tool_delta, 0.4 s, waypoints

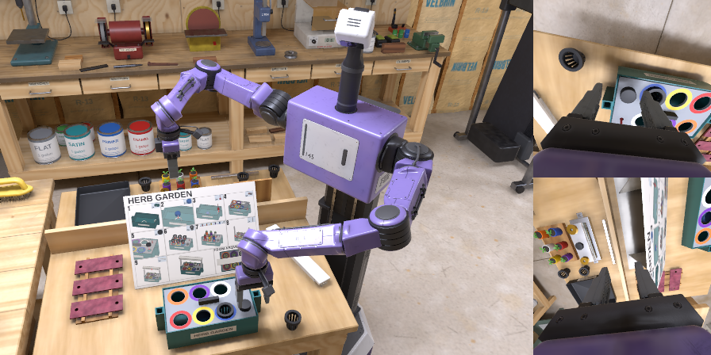R -267 840 1192, 1 100 0, 25 0 -97, 44. L 4 1026 830, -1 100 -1, -97 -1 -25, 68. Base. Camera 1152, 2 59 81, 100 -4 0

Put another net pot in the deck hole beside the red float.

R500500500 L521389519501500500500 B500500500
